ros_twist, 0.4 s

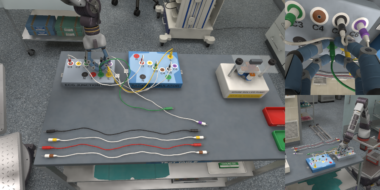R 786 38 75, -1 -38 -93, 100 -6 1, 6, tips 18 -12 146, 18 10 146, -18 11 146, -18 -12 146. Base. Camera 705 -570 767, 25 49 -84, 93 -35 8

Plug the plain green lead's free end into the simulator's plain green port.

twist: {linear: {x: 0.000, y: 0.003, z: 0.006}, angular: {x: 0.01, y: -0.01, z: 0.00}}
gripper: {position: 0.012}
thumb: {thumb_x: 0.000, thumb_y: 0.000, thumb_z: 0.000}
index: {index_x: 0.000, index_y: 0.000, index_z: 0.000}
middle: {middle_x: 0.000, middle_y: 0.000, middle_z: 0.000}
ring: {ring_x: 0.000, ring_y: 0.000, ring_z: 0.000}
cmd_vel: {linear: {x: 0.000, y: 0.000}, angular: {z: 0.000}}
